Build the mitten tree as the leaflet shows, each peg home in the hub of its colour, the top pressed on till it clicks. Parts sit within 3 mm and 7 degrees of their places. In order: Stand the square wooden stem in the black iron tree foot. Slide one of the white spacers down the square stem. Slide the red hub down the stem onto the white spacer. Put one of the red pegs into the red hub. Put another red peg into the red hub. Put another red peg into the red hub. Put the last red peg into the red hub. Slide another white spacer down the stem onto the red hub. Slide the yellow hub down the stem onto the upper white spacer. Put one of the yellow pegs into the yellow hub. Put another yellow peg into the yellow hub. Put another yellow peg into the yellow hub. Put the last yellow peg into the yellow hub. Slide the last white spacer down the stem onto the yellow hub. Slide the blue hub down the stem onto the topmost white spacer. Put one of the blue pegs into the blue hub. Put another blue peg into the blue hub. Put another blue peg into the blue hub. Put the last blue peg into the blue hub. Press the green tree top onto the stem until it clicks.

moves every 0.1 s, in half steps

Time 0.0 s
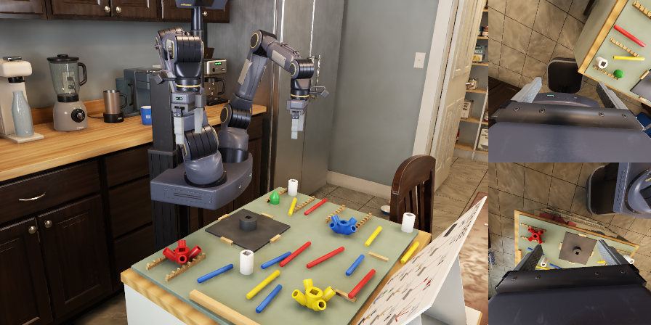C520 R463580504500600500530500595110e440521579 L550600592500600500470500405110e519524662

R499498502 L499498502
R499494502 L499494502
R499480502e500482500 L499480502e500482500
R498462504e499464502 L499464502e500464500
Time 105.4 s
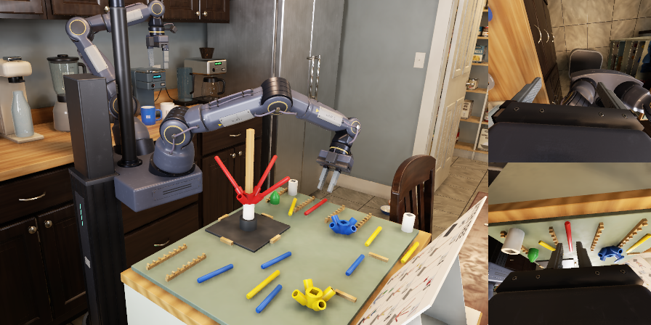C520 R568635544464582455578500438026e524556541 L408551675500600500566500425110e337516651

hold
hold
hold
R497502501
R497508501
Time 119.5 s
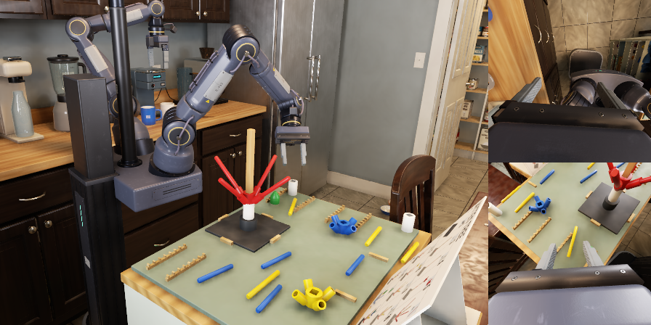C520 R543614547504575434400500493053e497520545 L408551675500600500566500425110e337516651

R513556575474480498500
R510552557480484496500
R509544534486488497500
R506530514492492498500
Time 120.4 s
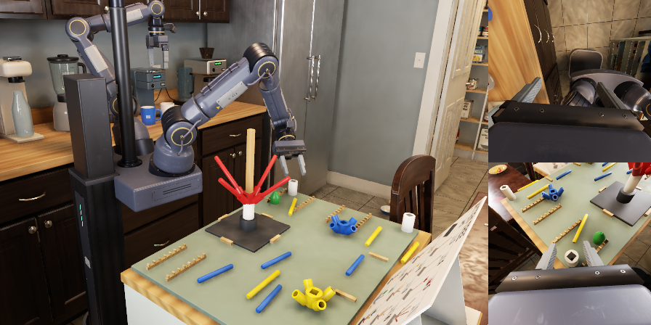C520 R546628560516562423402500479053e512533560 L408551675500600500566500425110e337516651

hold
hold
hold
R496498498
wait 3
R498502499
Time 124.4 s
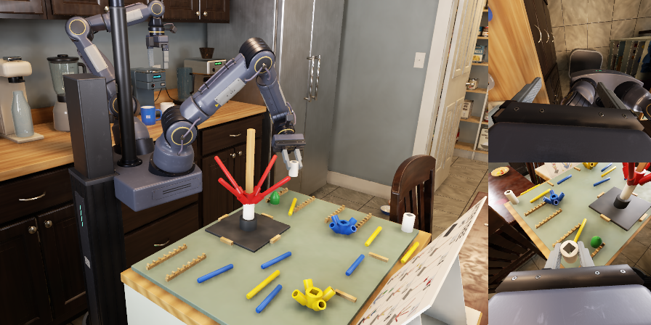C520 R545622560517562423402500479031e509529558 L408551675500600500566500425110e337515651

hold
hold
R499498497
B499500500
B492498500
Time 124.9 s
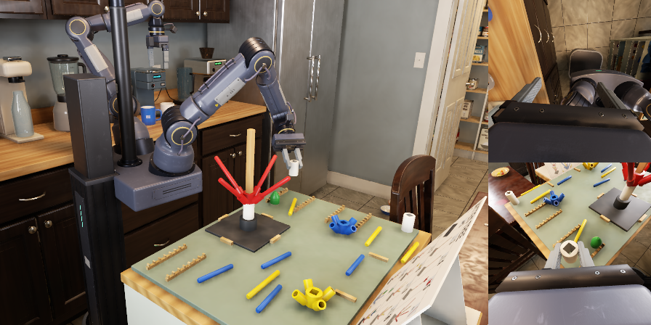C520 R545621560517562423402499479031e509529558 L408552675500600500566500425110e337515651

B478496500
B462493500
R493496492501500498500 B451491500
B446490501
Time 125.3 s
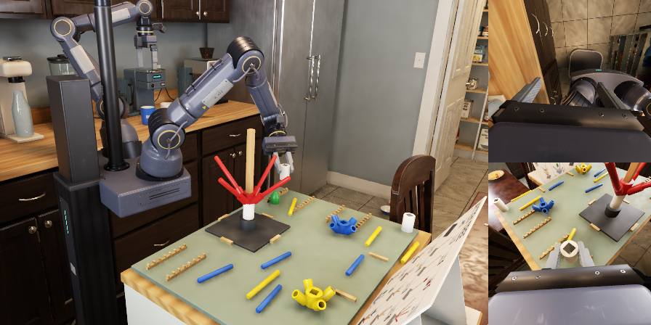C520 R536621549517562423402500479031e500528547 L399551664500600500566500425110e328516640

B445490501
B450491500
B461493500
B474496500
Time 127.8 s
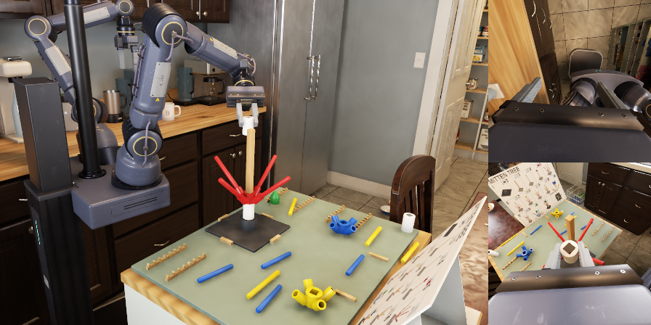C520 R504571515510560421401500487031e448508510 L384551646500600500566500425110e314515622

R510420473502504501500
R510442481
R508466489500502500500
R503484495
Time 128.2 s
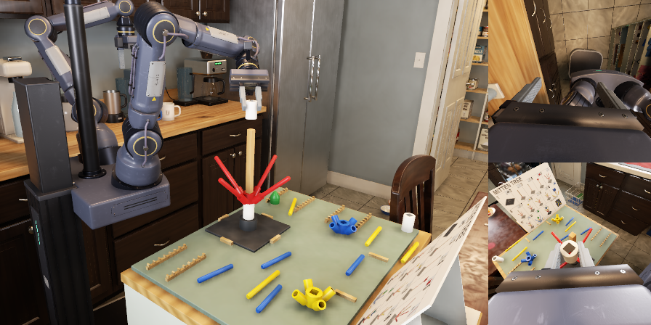C520 R506560511508561421401499489031e443507508 L384551646500600500566500425110e314515622

hold
hold
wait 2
R500500491
R500500482
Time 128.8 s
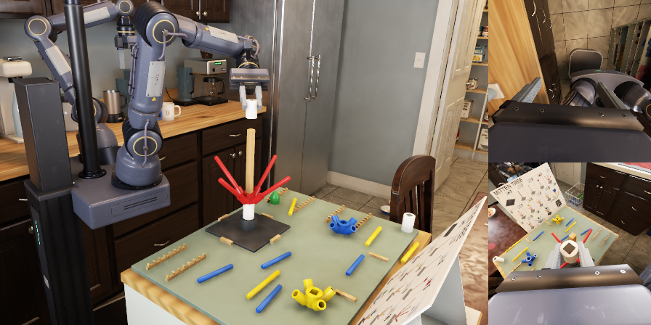C520 R506560511508561421401499489031e443507508 L384551646500600500566500425110e314515622

R498502465
R497504453
R498506444
R498506444503502499500
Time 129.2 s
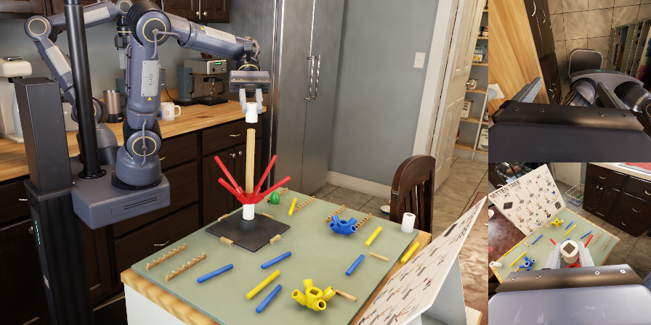C520 R506561503508561421401499489031e438506506 L384551646500600500566500425110e314515622

R499506454
R499506468500500500500
R499506481
R497508492
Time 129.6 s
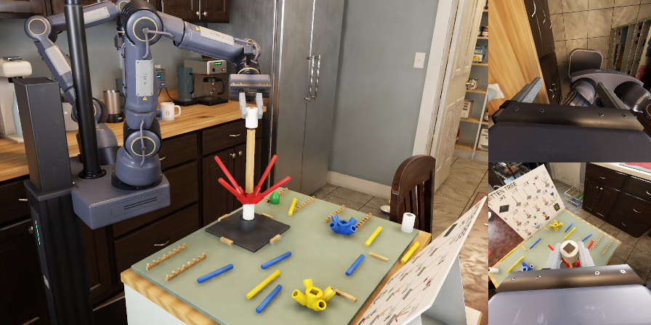C520 R505562495508561421401499490031e434506505 L384551646500600500566500425110e314515622

R499510497
R498510499
R498510499
R498510499
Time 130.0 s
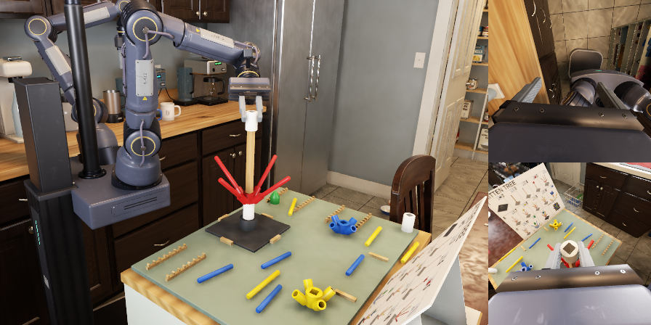C520 R505565494508561421401499490031e435506506 L384551646500600500566500425110e314515622

R500506500
R500504500
hold
hold
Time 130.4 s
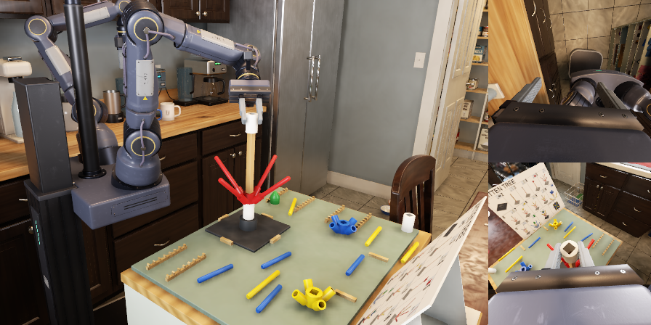C520 R505566494508561421401499490031e435506506 L384551646500600500566500425110e314515622

hold
R498502499
R497508501
R497516501
R497528501502500501500
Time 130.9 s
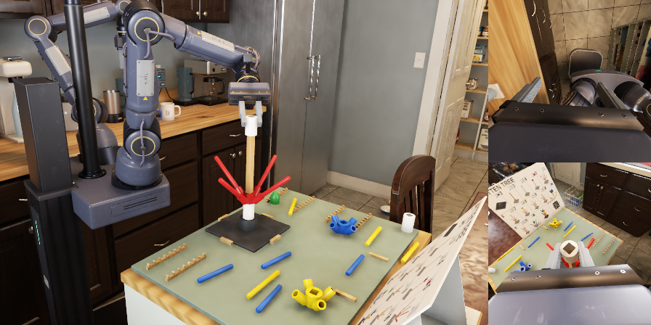C520 R505568494508561421401499490031e435506506 L384551646500600500566500425110e314515622

R497544501
R499560502
R500578500
R500590500
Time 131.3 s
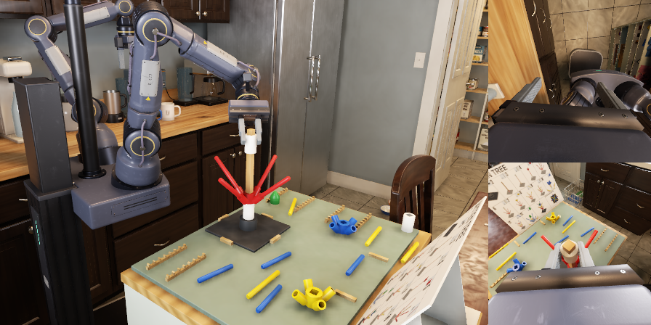C520 R505583495507562422401499490031e441507507 L384551646500600500566500425110e314515622

R498594499
R499594502
R499586502
R498576499
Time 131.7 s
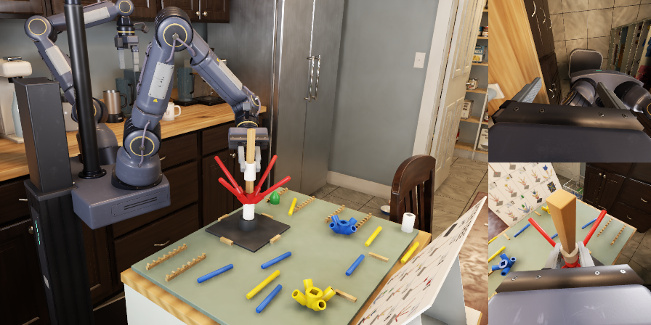C520 R505600495507562422401499490031e453509511 L385551646500600500566500425110e314515622

R498556499
R498540499
R500522500
R498512499
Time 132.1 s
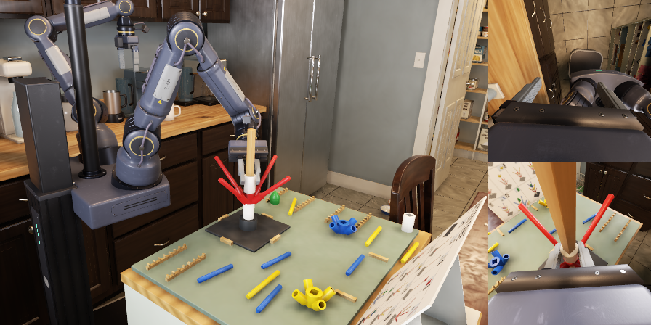C520 R505610495507562422401499490031e460512513 L385551646500600500566500425110e314515622

hold
hold
R497500501500498500514
hold
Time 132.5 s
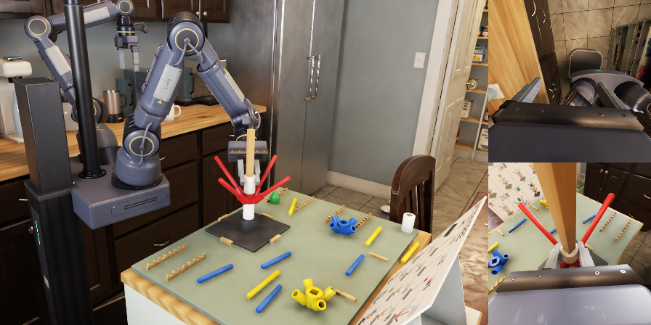C520 R505610495508562422401499489031e461512513 L385551646500600500566500425110e314515622

hold
R500500500
hold
hold
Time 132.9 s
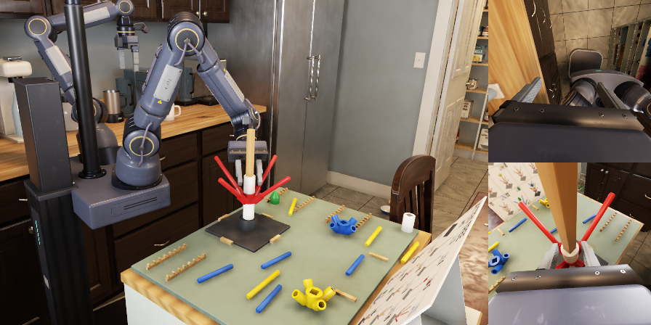C520 R505610495508562422401499489045e461512513 L385551646500600500566500425110e314515622

R498498499
R497496501
R496492507
R498484517
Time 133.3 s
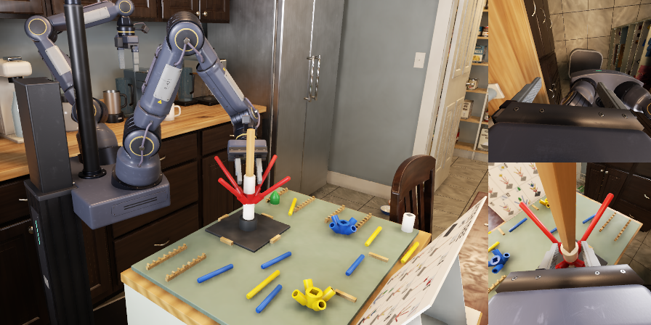C520 R505609495508562422401499489045e460512513 L385551646500600500566500425110e314515622

R498478526
R494472533
R494468537500502500500
R486466535506508501500
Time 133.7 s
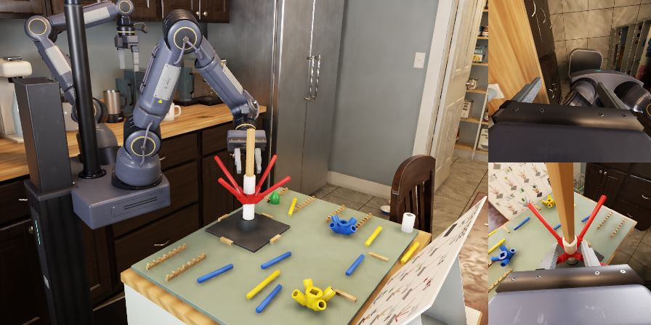C520 R505604502508562422401499489045e458511513 L384551646500600500566500425110e314515622

R473464533512518502500
R457464521516528499500
R445464510518532500500
R438464497519534499500
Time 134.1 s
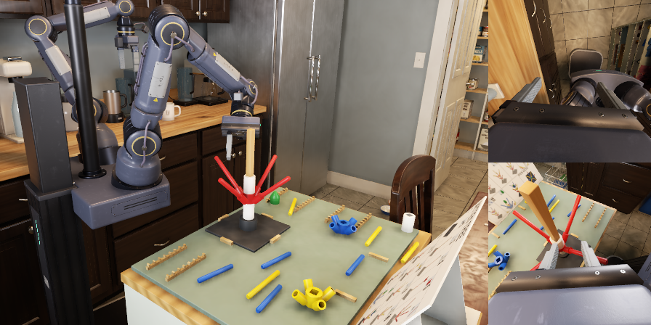C520 R497596507495570429400499507045e450508511 L385551646500600500566500425110e314515622

R437468487519534499500
R438474476520536497500
R442478469518536496495
R447482463516538495500
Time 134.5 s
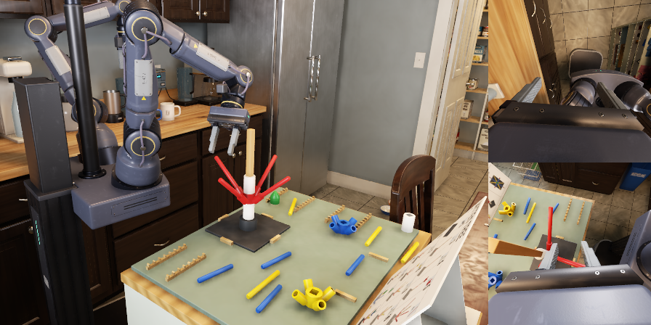C520 R483590502479580444406499534045e435506506 L384551646500600500566500425110e314515622

R453488460514538494500e437494499
R462494453514536494500
R468498449513536493500
R478502448511538492500
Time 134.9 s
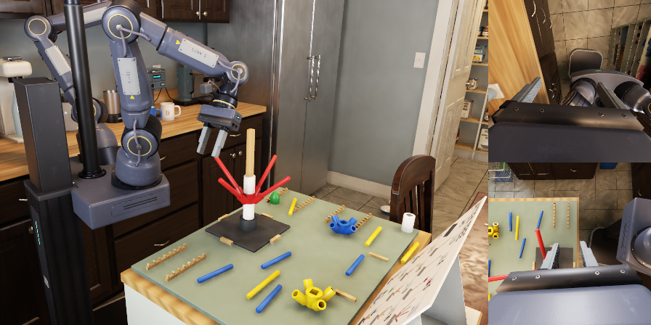C520 R475589493470586460419499558040e423505506 L384551646500600500566500425110e314515622

R485504447508538493500
R491508448508538493500
R495512450506538492500
R501514451506538494500
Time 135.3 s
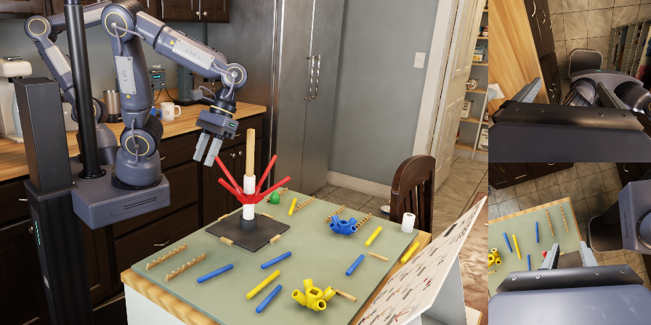C520 R473591482465590474438499578040e423505508 L384551646500600500566500425110e314515622

R505514453503538495500
R508514455503540495500
R510514455503540495500
R511516458501538494500
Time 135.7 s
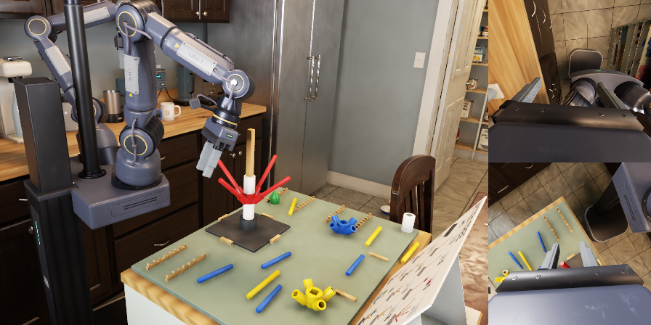C520 R475594472463592487463498593040e432505509 L384551646500600500566500425110e314515622

R513516459500538496500
R515516463500538496500
R517516464500538496500
R516516465499540497500
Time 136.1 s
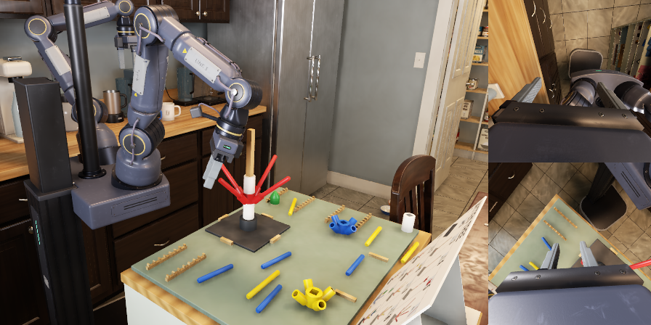C520 R478598464464593498491499600040e443507508 L384551646500600500566500425110e314515622

R518514466501540498500
R519514469500538500500
R519514469500540500500
R519516469500540500500
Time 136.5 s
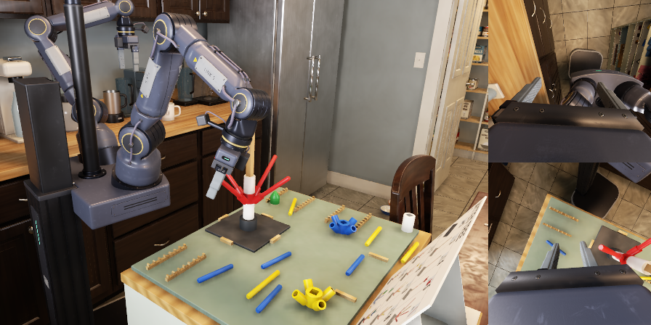C520 R482601458464593507516499599040e455512505 L385551646500600500566500425110e314515622

R520516470500540500500
R519514472500540500500
R520514475499538502500
R520514475499538502500
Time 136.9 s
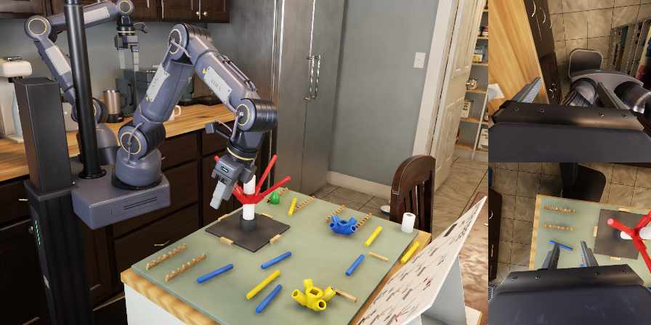C520 R487605451467593518547499588040e465518501 L384551646500600500566500425110e314515622

R522514475501540503500
R521514477502540501500
R521514477502540501500
R521514477502540501500
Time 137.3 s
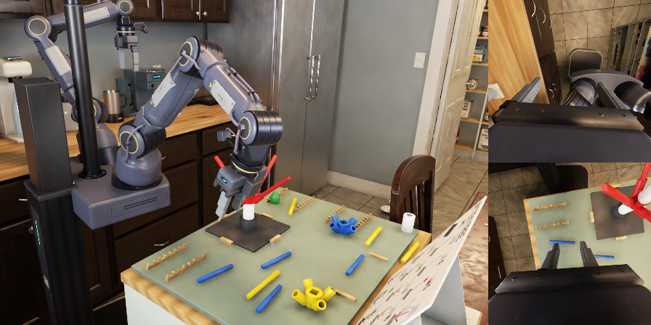C520 R491607447472592527568499573040e472526495 L385551646500600500566500425110e314515622

R522512480501538503500
R522512480503540504500
R524512481504540502500
R525514479504540502500
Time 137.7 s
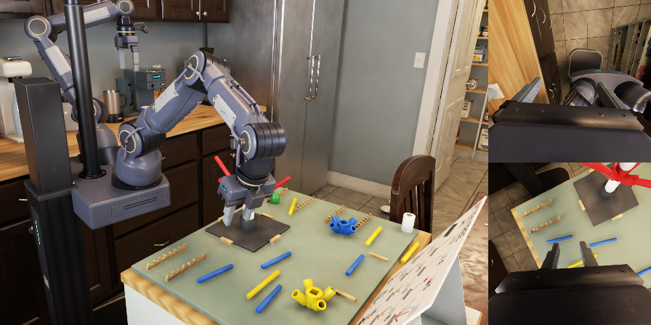C520 R497611442480591537588500548040e476535489 L385551646500600500566500425110e314515622

R524512481504538500500
R524512481504538500500
R523512483504538500500
R523512483505540503500
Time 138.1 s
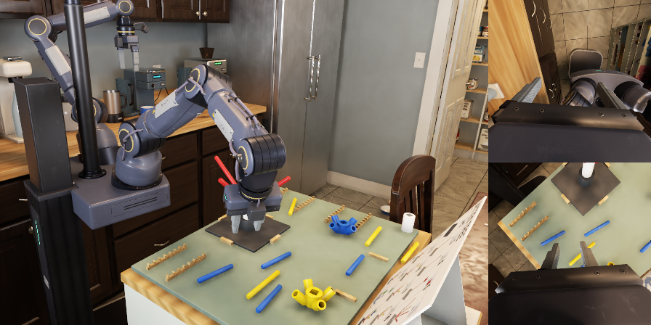C520 R502613437491589544598499521040e478542482 L385551646500600500566500425110e314515622

R525512484506540501500
R525512482504540500500
R525510482505540498500
R525510484505538498500
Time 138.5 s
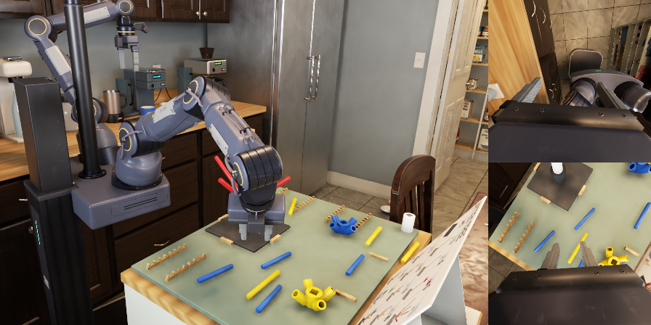C520 R508616433504587549600500492040e477548476 L385551646500600500566500425110e314515622

R526510484505538498500
R526512484505540498500
R525510482505540498500
R515506488504526497500
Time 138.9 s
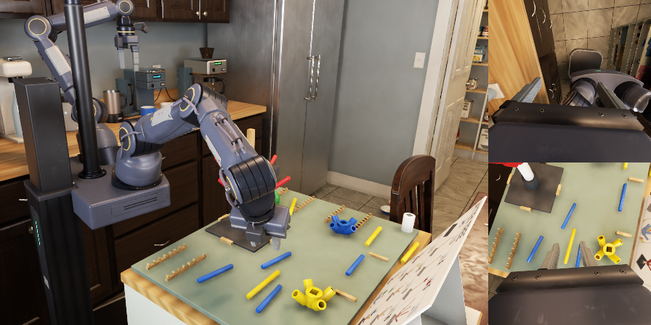C520 R513618430517585550595500468040e475552472 L385551646500600500566500425110e314515622

R506502497
hold
R499498502500500500500
hold
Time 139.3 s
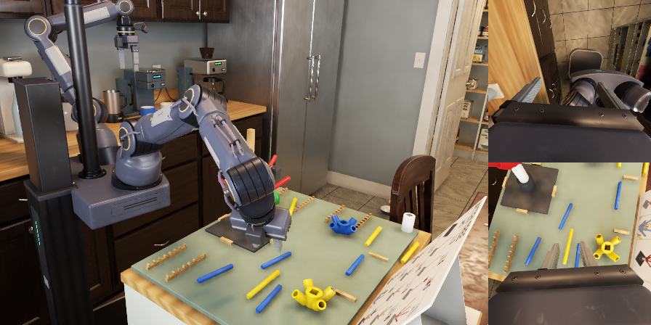C520 R514619429520585549593500463040e475553472 L385551646500600500566500425110e314515622

hold
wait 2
R498496504
hold
R498498504
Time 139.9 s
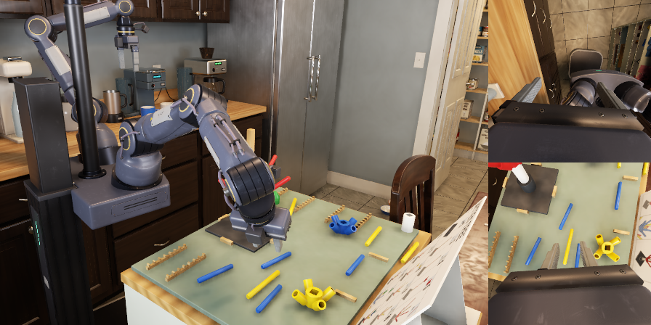C520 R514619429520585549593500463040e475552472 L385551646500600500566500425110e314515622

hold
hold
R510502494503516499500
R521508486504532497500
R525512482506540497500
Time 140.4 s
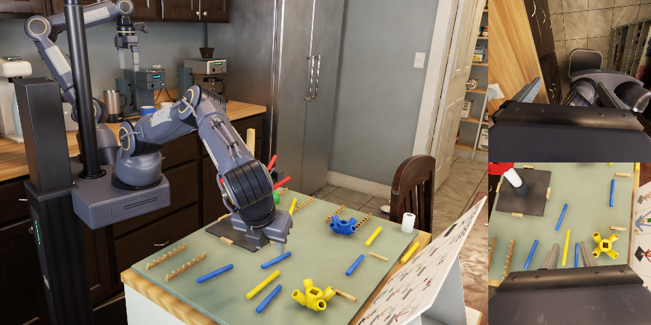C520 R516620428526584548588500453040e475553471 L385551646500600500566500425110e314515622

R526512484506540497500
R526510484505538496500
R527510483505540496500
R525512482505540496500
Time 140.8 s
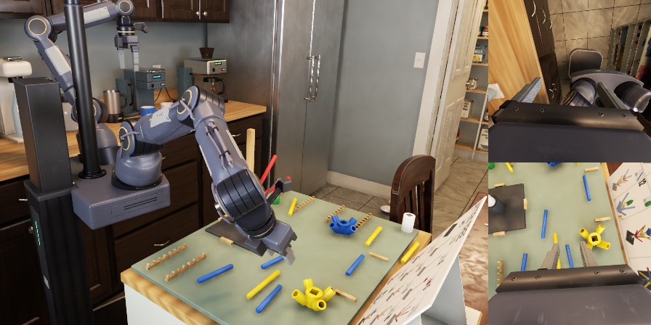C520 R522623424541581542571500430040e474553471 L385551646500600500566500425110e314515622

R525512484503540495500
R526512484504538493500
R525512484504538493500
R522516484503538495500
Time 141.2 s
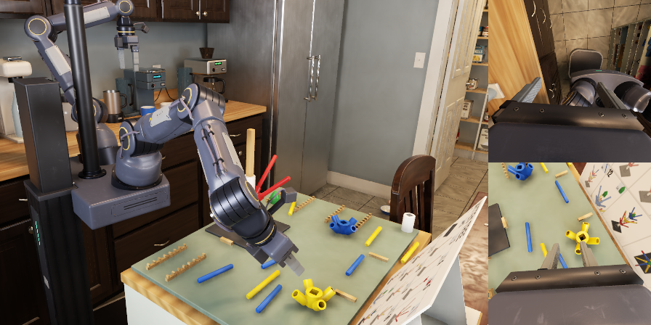C520 R528626420555578531549500413040e474552472 L385551646500600500566500425110e314515622

R522516484501538494500
R520516488501536494500
R514514491501532494500
R507510495502522496500
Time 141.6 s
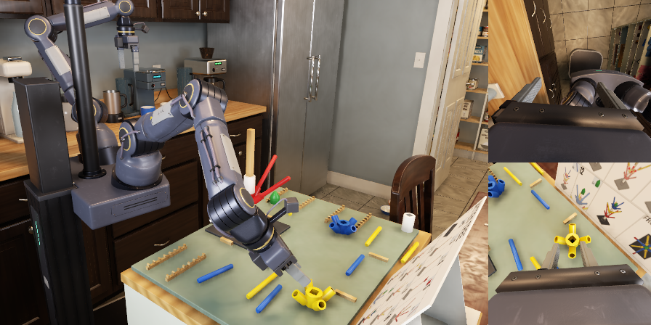C520 R532630417564575517525500403040e475549474 L385551646500600500566500425110e314515622

R502506496501514498500
hold
R499500502
hold
hold
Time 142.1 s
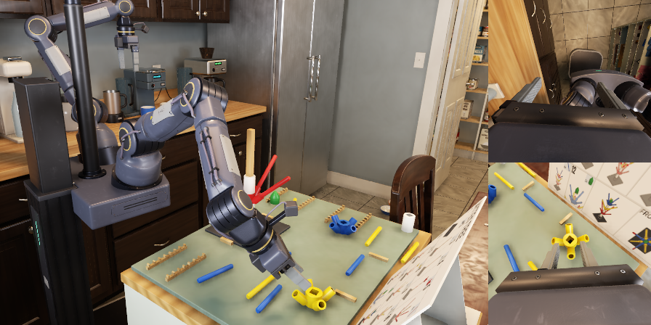C520 R532631417566574513519501402040e476549475 L385551646500600500566500425110e314515622

hold
R497502501
R497506501
R497516501498500499500
R497524501
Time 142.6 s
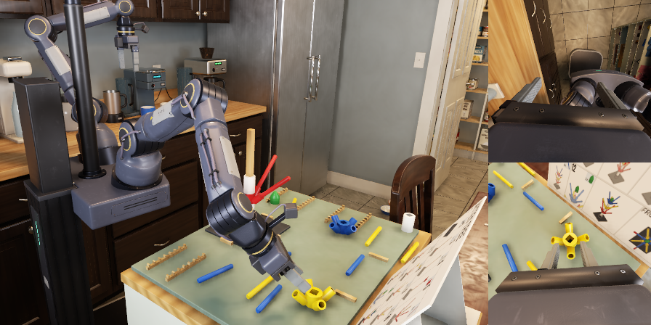C520 R532633417566574513519500402040e476549474 L385551646500600500566500425110e314515622

R497532501
R497534501
R497530501
R497526501
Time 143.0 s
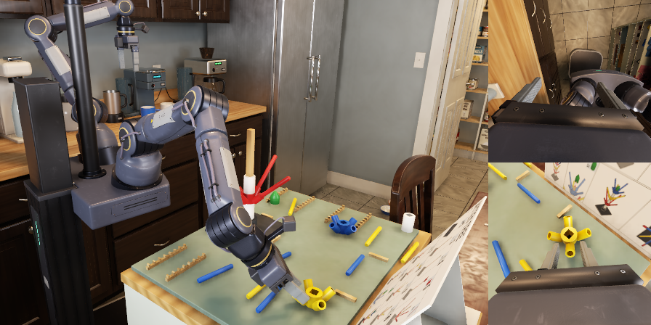C520 R532639417566574513519500402040e476553472 L385551646500600500566500425110e314515622

R499516502
R499508502
hold
hold
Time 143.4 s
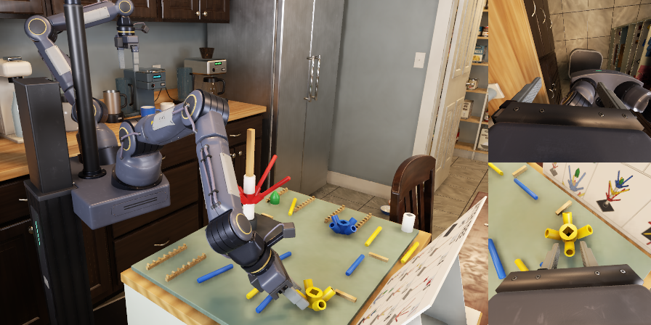C520 R532643417566574512519500402040e477555472 L385551646500600500566500425110e314515622

R499498502500500500460
hold
hold
hold
hold
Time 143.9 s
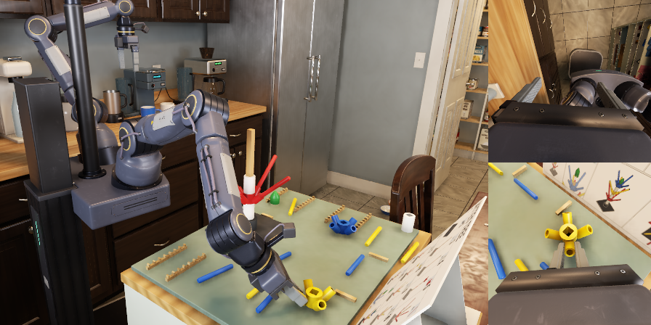C520 R532643417566574512519500402019e477555472 L385551646500600500566500425110e314515622

hold
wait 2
R497492501
R497486501
R499476502
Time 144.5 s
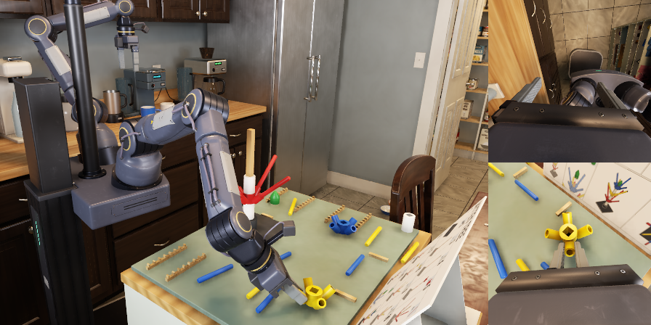C520 R532642416566574512519500402019e476554472 L385551646500600500566500425110e314515622

R498466504e502482513
R494448506
R492436511
R478428529
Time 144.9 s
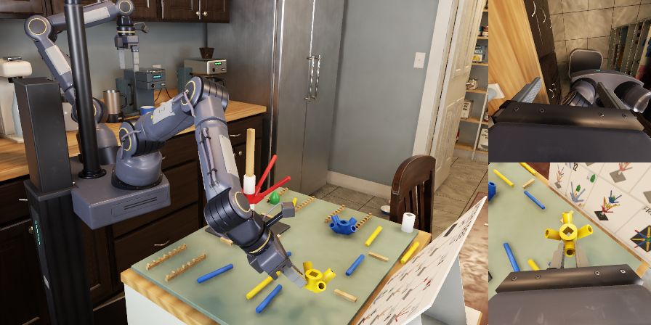C520 R531631418566574512519500402019e476548475 L385551646500600500566500425110e314515622

R464428547
R451432562
R444442572500498500500
R441452577
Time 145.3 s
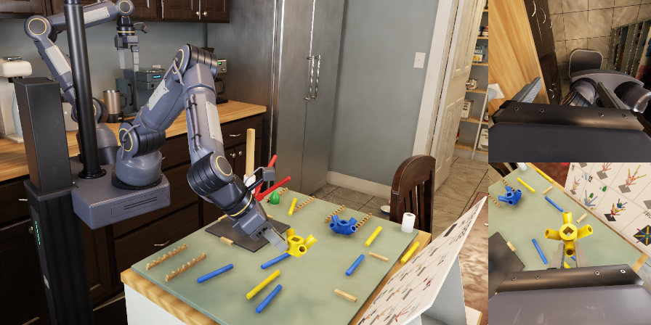C520 R521617431566574512519499402019e470531485 L385551646500600500566500425110e314515622

R442458576
R446462569
R455470560
R465478545
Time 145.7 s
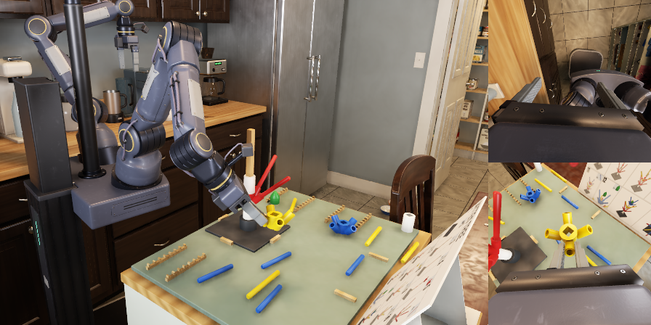C520 R511610445566574512519499402019e460518496 L384551646500600500566500425110e314515622

R479488527
R489494512
hold
hold
hold
